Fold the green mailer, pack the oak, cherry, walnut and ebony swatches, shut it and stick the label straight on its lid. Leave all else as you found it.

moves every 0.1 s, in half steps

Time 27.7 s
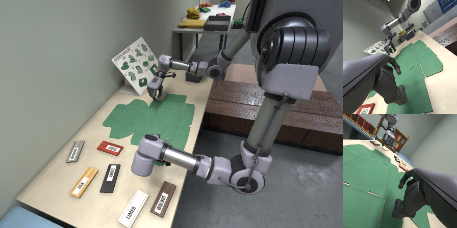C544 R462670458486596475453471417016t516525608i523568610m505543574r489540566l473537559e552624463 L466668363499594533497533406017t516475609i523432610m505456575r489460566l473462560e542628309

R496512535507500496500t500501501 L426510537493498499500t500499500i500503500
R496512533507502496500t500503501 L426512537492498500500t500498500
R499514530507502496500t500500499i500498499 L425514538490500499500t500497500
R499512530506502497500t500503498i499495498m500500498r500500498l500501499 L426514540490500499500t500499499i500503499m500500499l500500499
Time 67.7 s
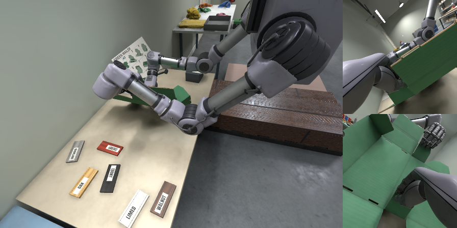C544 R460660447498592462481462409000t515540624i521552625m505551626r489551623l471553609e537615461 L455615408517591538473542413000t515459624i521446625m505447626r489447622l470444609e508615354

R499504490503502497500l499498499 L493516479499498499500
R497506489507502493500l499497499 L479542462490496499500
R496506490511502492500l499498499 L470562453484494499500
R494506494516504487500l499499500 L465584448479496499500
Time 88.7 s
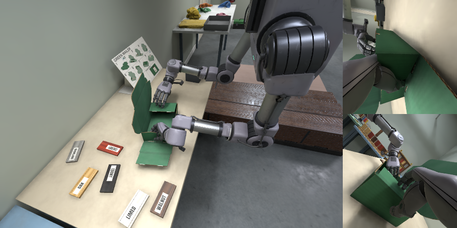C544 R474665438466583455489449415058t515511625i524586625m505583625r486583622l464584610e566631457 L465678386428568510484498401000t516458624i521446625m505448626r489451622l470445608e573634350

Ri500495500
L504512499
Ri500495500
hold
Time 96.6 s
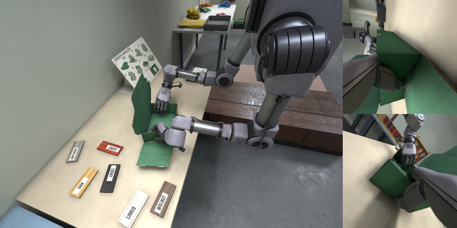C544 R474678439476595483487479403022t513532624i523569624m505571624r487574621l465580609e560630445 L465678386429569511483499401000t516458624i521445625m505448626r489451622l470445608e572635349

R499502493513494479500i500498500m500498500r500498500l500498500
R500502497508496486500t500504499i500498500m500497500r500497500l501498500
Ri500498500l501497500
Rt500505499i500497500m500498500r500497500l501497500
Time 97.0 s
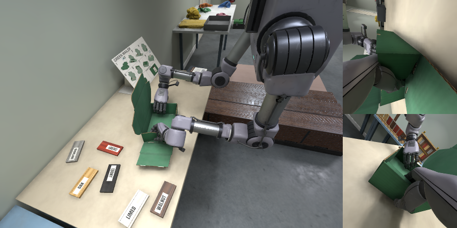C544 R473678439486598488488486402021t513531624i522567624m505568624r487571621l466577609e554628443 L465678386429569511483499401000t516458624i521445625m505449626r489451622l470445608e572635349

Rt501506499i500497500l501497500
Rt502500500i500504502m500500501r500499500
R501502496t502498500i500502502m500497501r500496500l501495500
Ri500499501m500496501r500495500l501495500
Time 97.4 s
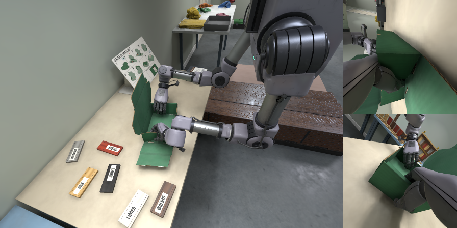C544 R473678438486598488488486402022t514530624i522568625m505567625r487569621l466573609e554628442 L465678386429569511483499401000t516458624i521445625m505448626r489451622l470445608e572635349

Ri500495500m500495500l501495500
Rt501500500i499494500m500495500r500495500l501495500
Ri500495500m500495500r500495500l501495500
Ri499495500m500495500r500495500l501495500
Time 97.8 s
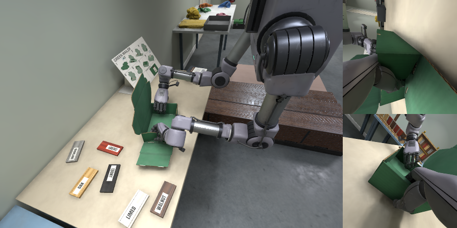C544 R473678438486598488488486402017t515529624i522562626m505560626r488562621l468566609e554628442 L465678386429569511483499401000t516458624i521445625m505448626r489451622l470445608e572635349

Ri499494500m500494500r500495500l501496500
Ri499494500m500500499r500495500l501496500
Rt501507499i500496499m500497499r501494500l501495500
Rt502523493i499490496m500494497r500498499l502493500
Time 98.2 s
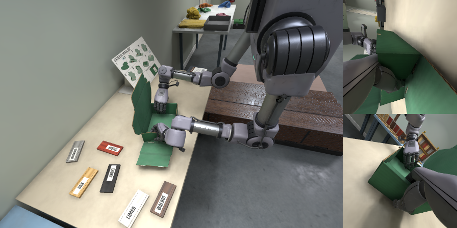C544 R473678438486598488488486402015t515528625i521558626m505559625r488557622l469561609e554628442 L465678386429569511483499401000t516458624i521445625m505448626r489451622l470445608e572635349

Rt504535485i499484492m500490496r500495498l501493500
Rt505538482i498481491m500489495r501493497
R500502500t505537482i498481491m500489495r500495498l500497499
Rt505533484r500496498l500495499
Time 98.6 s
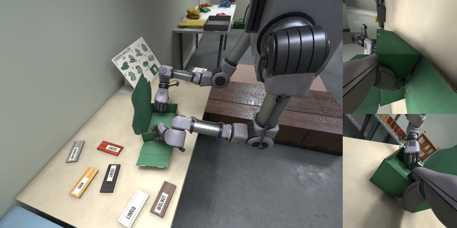C544 R474678439486598488489487402003t514535623i521553624m505554624r489555621l470556610e554628442 L465678386429569511483499401000t516458624i521445625m505449626r489451622l470445608e572635349

R499498499l500496499
R500498500l500496499
Ri499484493l500496499
hold
Rl499496499
Rm500492496l499496499
Rl499496499
Rl499496499
Rl499495499
Rl499495499 Lt505464480i498521489
Rl499495499
Rt506533484m500492497l499495498
R500500500500502503500l499495498
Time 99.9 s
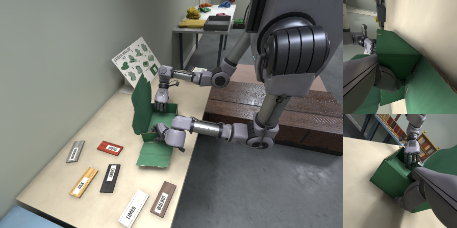C544 R474678439486598488489486402003t514535623i521553624m505554624r489555621l470555610e554628443 L465678386429569511483499401000t516458624i521445625m505449626r489451622l470445608e572635348

R501500499501504513500l499495498
R504502499503506525500l498496499
R507502499503506534500l498496499
R506502500503506534500i499485493l498496499
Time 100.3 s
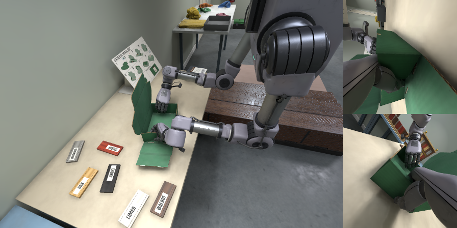C544 R474678439472595491488487402003t515535623i521553624m505554625r489555621l470556609e561630440 L465678386429569511483499401000t516458624i521445625m505449626r489451622l470445608e572635348

R504502499503506534500l498495499
R504502499504506535500m500492495l498495498
R506502500503508537500l498494498
R506502500503508534500t505532484l498494498
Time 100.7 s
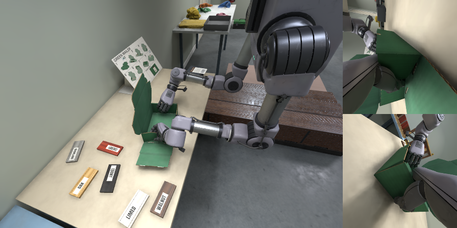C544 R474678439450586495488487402003t515535623i521553624m505554625r488556621l470557609e572633437 L465678386429569511483499401000t516458624i521445625m505449626r489451622l470445608e572635348

R504506499503506537500i499486493l498495499
R504510499503506534500r500494498l498495498
R504514499501504524500m500492496l498495498
Rt504534483i499484492m500491495r500496498l500497499
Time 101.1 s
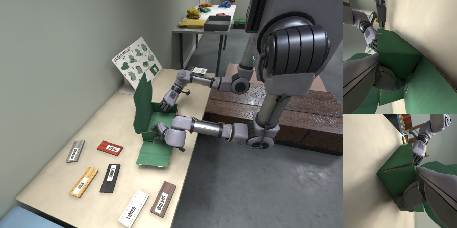C544 R474678439437577499486487402004t516535623i521552624m505554625r488556622l470558609e580634435 L465678386428568512483499401000t516458624i521445625m505449626r489451622l470445608e572634348

R503516500r500495498l500499500
hold
Rt503531485i499486493m500492495r500495498
R503518500t502524490i499490495m500494496r500496499
R503520500t501519493i499493497m500495497r500497499
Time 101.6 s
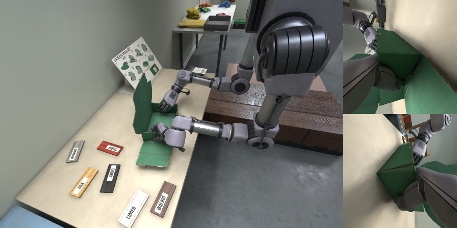C544 R474678439437578499485487402004t516535623i521553624m505555625r488557622l469559609e579634435 L465678386428569512483499401000t516458624i521445625m505449626r489451622l470445608e572635348

R504524499t501515495i500494498m500496498
R504526499t501512496i500495498m500497498
R504528499t500511497i500496499m500497499
R506530500t500509497i500497499r500497499l500499500
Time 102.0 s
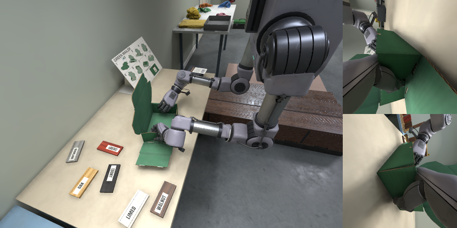C544 R474678439437578499485487402005t516534624i521553624m505555625r488557622l469559609e579634435 L464679386429569512483499401000t516458624i521445625m505448626r489451622l470445608e572635348

Rm500498499
Rt500508498i500498499
Rl500498499
Rt500507498
R507528499r500498499
R507522499500496511500l500499500
R507514499500496506500i500499499l500501500
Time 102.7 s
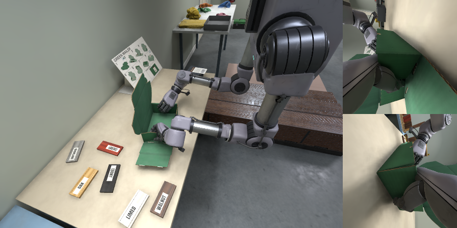C544 R473678439437578499485487402006t516533624i521553624m505555625r488557622l469559609e579634435 L464679386429569511483499401000t516458624i521445625m505448626r489451622l470445608e572635349

R506508500499496504500l499500500
R506502500499496504500t500507498
R506500500500496503500i500498500
hold
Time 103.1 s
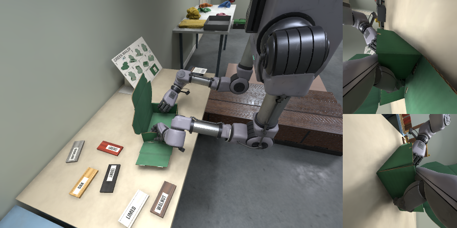C544 R474678439439579498486487402006t516533624i521554624m505555625r488557622l469560609e578634435 L465678386429569512483499401000t516458624i521445625m505448626r489451622l470445608e572635349

hold
R503502500497500503500
hold
hold
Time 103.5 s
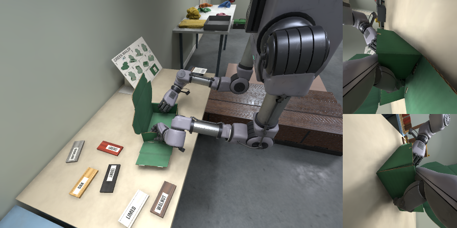C544 R474678439438579498486487402006t516533624i521554624m505555625r488556622l469560609e579634436 L465678386429569512483499401000t516458624i521445625m505448626r489451622l470445608e572635349

Rt501511497i500497499 L503504500t503472486i499517492m500508495r500504498
Rt502522492i499491496m500495498r500497499l500499500 L503500500t501490497i500506498m500503499r500501499
Rt504534484i499485493m500491496r500495498l500498500 L503498500t500501500i500499500m500499500r500499500
Rt504535482i499484492m500491495 L503494500501502499500l500499500
Rt505536482i499483492m500490495l500498499 L500486500501500487500i500499500r500499500l500498500
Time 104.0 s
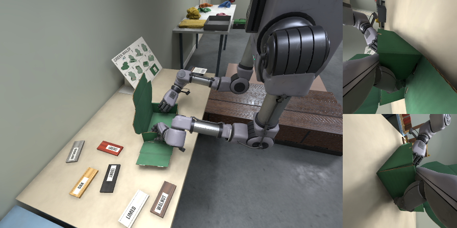C544 R474678439438579498486487402004t515535623i521553624m505554625r488556622l469559609e579634436 L465678386429569512482499402001t516461625i521443625m505447626r489450622l470445608e572635348

Rm500489495r500495498l500497499 L497476497503500477500t500500499m500499500r500499500
Rl500498500 L496464493504500467500t500502499i500497499m500497499r500497500l499496500
Ri499482491l499500500 L496456487504500465500t500507500i501494500m500491500r499493500l499493500
Rl499499500 L497446480504500459500t499511500i501490500m500490500r499491499l498492501
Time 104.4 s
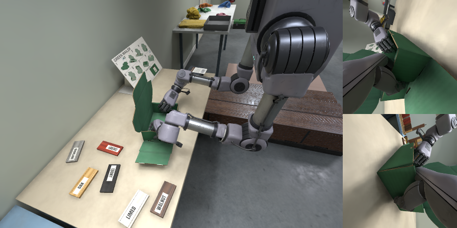C544 R474678439438579498487486402003t515535623i521553624m505554625r488556622l470558609e579634436 L465671385445582514483505402007t516463624i522440625m505443625r489446622l469440608e564635346

R499502499 L500446475506500458500t499511501i501489501m500489500r499489499l498490501
R499502499500500503500 L500444469506500458500t499510500i501489500m500490499r499487500l498489501
L500452463504500462500t500510500i501489500m500490500r499490500l498489500
L494470452511500475500t500511500i501489500m500490500r499489500l498489500
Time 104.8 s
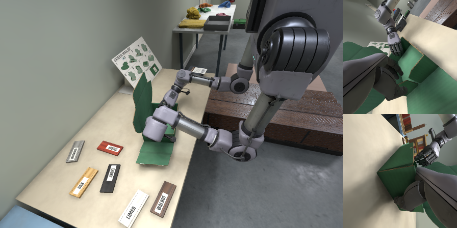C544 R474678439438579498487487402003t515535623i521553624m505554625r488556622l470558609e579634436 L466660379471594517486513402034t515477624i523426625m505429625r487432622l466427610e551635335

L489488435520500489500i501494500m500493500r499490500
L487508414523500494500t500504500i500498500l499497500
L487520402523502497500i500501500r500497500
L486528401518500499500i500502500l500501500
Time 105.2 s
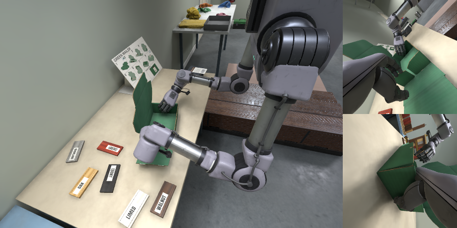C544 R474678439438579498487487402003t516535624i521553624m505554625r488556622l470558609e579634436 L464660363477593530486528405048t515484624i523420625m505422625r486422622l465420610e546628306

L486534401516500499500l500501500
Rt506535482l499498500 L489538418516500499500
Rl499498500 L492540438516500499500
Rl499498500 L496542465513500499500
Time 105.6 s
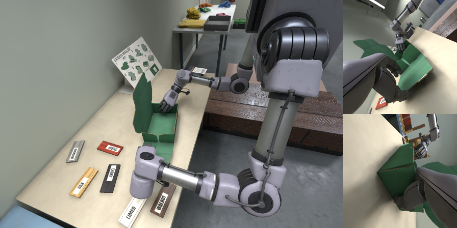C544 R474678439438579498487487402003t516535624i521553624m505554625r488556622l470558609e579634436 L461668346478589540487538409047t515484624i523422625m505422625r486422622l465421610e544619290

Rl499498499 L497540483510500499500
Rl499498499 L501526496
Rl499498500
Rl498500500
